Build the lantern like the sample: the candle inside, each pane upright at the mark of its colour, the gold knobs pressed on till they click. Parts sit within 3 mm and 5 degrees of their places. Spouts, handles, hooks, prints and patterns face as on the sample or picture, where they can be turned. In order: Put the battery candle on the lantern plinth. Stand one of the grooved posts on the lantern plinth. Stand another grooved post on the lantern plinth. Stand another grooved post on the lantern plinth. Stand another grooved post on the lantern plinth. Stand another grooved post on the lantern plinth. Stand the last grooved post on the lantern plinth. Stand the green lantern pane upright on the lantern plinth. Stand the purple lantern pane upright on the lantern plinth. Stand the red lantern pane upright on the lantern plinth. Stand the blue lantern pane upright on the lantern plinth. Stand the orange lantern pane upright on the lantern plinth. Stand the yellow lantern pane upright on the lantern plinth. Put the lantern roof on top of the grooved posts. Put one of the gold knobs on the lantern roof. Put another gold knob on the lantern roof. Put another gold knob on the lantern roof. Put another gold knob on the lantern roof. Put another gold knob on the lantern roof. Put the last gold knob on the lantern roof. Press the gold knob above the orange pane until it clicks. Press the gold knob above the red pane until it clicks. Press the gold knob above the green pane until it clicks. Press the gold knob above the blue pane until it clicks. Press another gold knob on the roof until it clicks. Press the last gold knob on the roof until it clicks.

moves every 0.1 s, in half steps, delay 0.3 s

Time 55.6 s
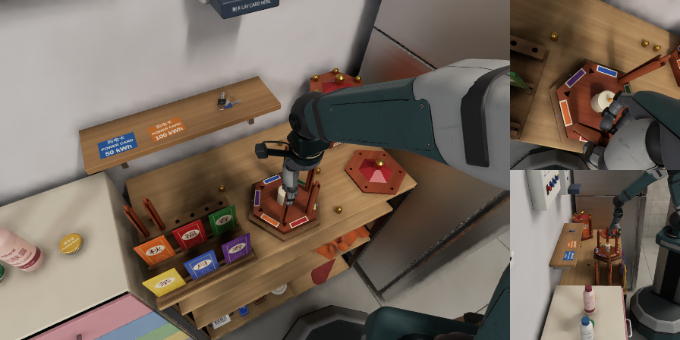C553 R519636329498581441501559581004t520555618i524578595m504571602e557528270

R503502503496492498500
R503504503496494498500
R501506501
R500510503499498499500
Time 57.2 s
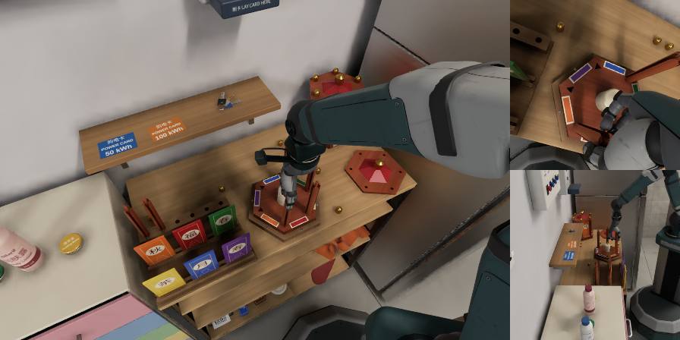C553 R520642329503579439498562579004t520555618i524578595m504571602e554530275

Rt496484506
Rt496484506
Rt497487503i500501500
Rt499494501
Rt500498500
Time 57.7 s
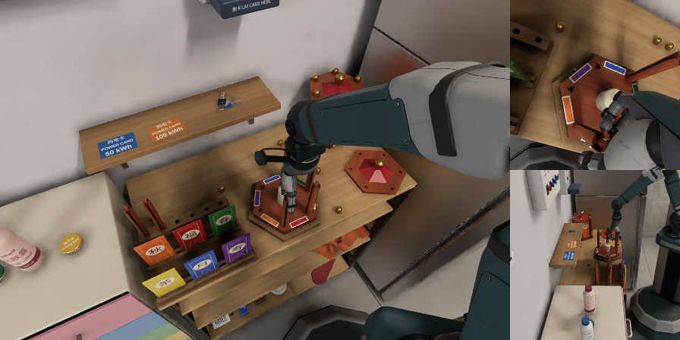C553 R520642329503579439498562579015t517543623i524577595m504571602e554530275

Rt500501500
hold
Rt500501500
hold
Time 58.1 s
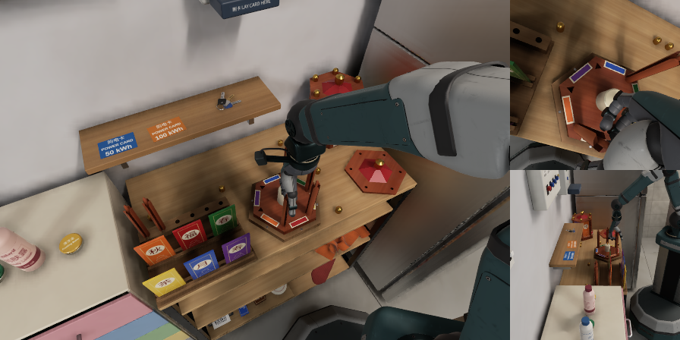C553 R520642329503579438498562579024t515536625i524577595m504571602e554530275

hold
R500498503
R500494506
R501476504
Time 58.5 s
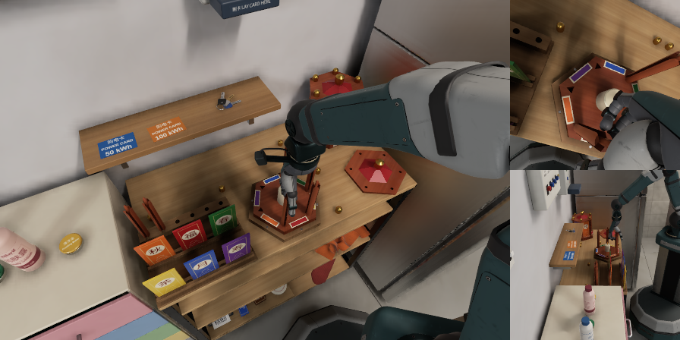C553 R520642329503579438498562579023t515536625i524578595m504571602e554530275

R501456501
R500446500
R497446500
R487456501500498500500
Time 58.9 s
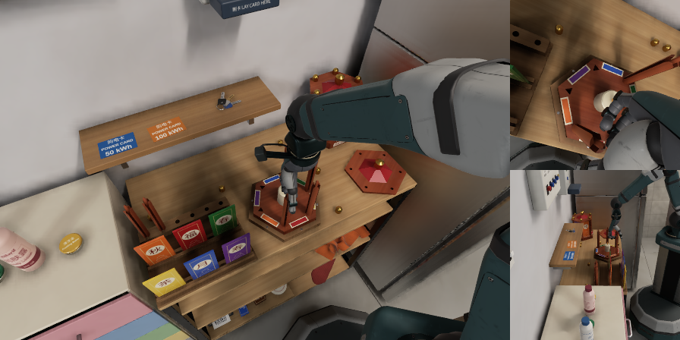C553 R520638330503579438498562579023t515536625i524578595m504571602e555529274

R472462502500494500500
R446462504500488500500
R422458508500484500500
R406458509500482500500
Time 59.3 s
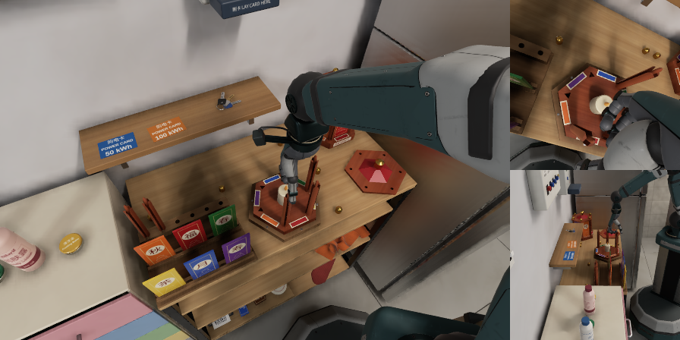C553 R518628330503579439497561579023t515536625i524578595m504571602e557528269

R401462509500482500500
R397468507500482500500
R394474507500482500500
R392484505501484501500
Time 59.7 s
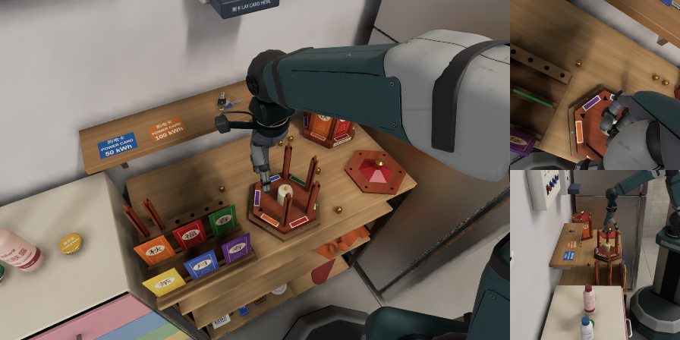C553 R502620332510579440488561578023t515536625i524578595m504571602e552529272

R392492503501484501500
R393500497501486501500
R391508496501486501500
R393516494501486501500
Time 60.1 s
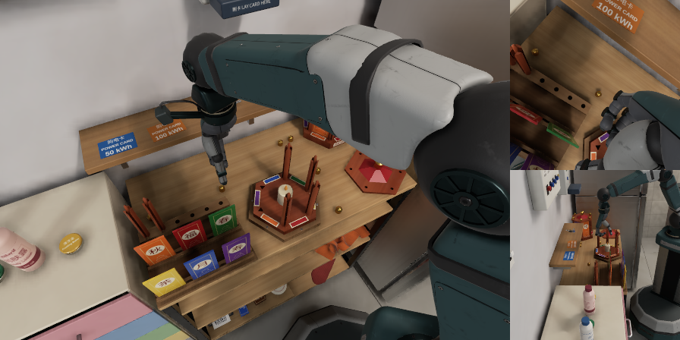C553 R480615333518579442478561576023t515536625i524578595m504571602e541534278

R394522490500488500500
R398526489500488500500
R407526489501490501500
R427522492501492501500
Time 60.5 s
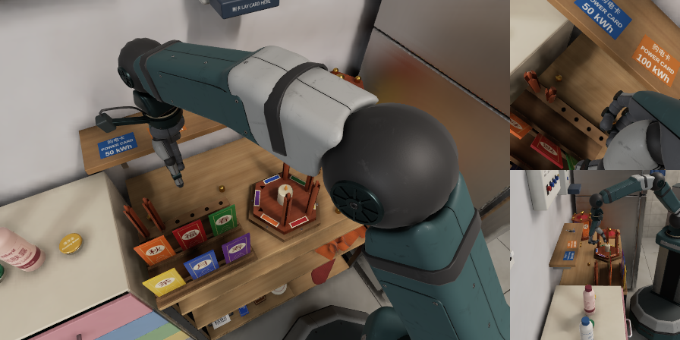C553 R458617332524580444469561573023t515536625i524578595m504571602e527543284

R449516493501494501500
R475510496
hold
hold
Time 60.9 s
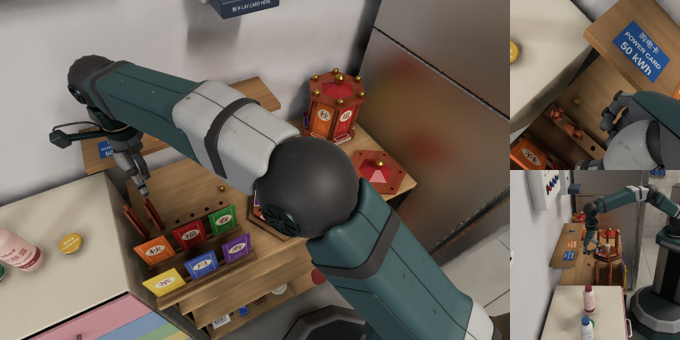C553 R440622330527580446464561571023t515536625i524578595m504571602e513556287

hold
R499506501t514506499i499490502m501498500
R499512501t538520490i499489502
R500514500t547535476m500498500
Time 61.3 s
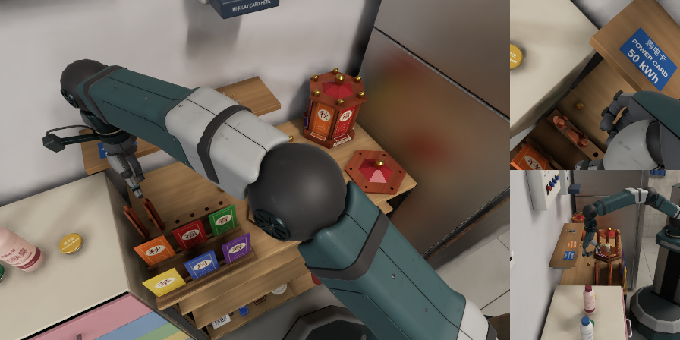C553 R438623330527580447463560571023t515536625i524578595m504571602e511559288

R500514500t534546462
R500514500t513540464
R500516500t501525476
R500516500t496510492
